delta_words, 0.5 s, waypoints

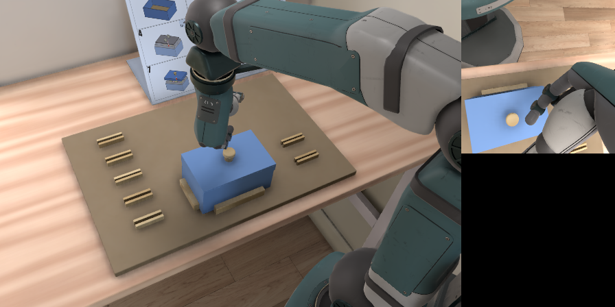R 29 579 540, 23 80 55, -30 60 -74, 43, tips 16 -17 121, 20 42 116, 6 40 64. Base. Camera 777, 5 76 65, 100 -6 0

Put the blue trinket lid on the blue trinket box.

R up 14 away 1 tipaway 0 open 1t500499499i500500500m500500500 B500500501
